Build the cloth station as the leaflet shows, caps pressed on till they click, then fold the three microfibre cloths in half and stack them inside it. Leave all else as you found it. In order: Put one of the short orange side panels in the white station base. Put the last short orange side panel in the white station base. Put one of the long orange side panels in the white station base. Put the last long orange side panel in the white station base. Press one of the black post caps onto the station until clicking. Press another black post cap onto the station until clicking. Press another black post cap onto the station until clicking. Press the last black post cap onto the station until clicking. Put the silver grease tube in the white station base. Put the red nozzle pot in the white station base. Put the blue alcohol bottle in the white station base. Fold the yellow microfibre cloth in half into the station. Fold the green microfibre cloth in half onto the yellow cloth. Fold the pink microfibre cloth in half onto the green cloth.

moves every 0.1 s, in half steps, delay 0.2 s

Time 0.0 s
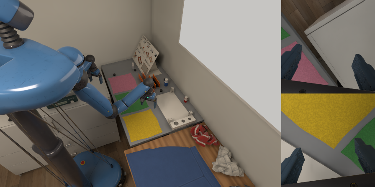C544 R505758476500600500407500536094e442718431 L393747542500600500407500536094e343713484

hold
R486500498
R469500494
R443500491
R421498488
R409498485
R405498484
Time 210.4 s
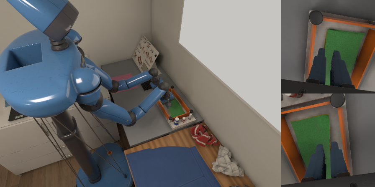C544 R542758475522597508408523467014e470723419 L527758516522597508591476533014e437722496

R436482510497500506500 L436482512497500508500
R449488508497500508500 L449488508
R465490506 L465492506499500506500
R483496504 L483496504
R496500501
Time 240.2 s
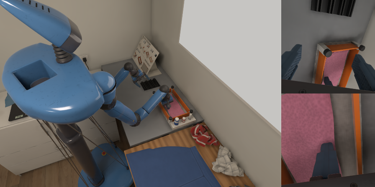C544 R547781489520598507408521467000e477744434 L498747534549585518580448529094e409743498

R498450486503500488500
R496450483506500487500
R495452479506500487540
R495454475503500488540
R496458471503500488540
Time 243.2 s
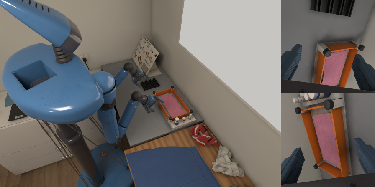C544 R523747465566572524433570476094e444753402 L498747534550585518580447529094e409744498

hold
hold
hold
hold
hold
hold
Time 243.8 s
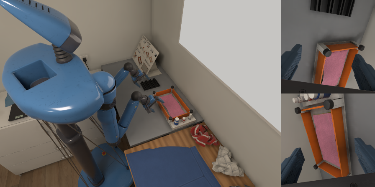C544 R523747465565572524432570476094e444753402 L498747534550585518580447529094e409744498

hold
hold
hold
hold
hold
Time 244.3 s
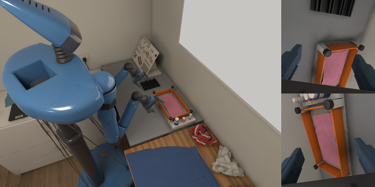C544 R523747465565572523432570475094e444753402 L498747534550585518580447529094e409744498

done
